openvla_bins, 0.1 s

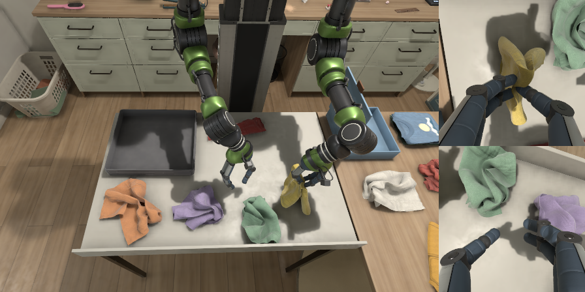R 63 122 855, -2 87 49, -92 18 -34, 34, tips 0 -26 145, 12 25 146, -12 25 146. L 285 116 827, -3 62 78, -100 -2 -2, 0, tips 0 15 144, 12 -1 146, -12 -2 145. Base. Camera 868, 3 -55 -83

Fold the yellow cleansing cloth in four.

128 128 128 128 128 128 70 128 128 128 128 128 128 128 128 128 130 126 126 121 133 134 0 128 128 128 128 128 128 128 128 128 128 128 128
